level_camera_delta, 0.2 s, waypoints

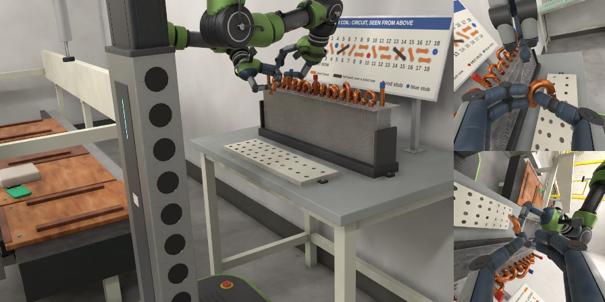R 165 213 1522, -63 51 58, -49 -84 21, 18, tips 0 -18 145, 12 17 146, -12 17 146. L 143 271 1555, 75 46 -49, -66 39 -64, 6, tips 0 15 129, 12 -10 129, -12 -8 131. Base. Camera 522, -2 29 96, 100 7 0

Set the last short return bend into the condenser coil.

R496505503500500500499t500500500i500500499m500499500 L501489504484489512494t500499499i500502499m500503498 B500500500
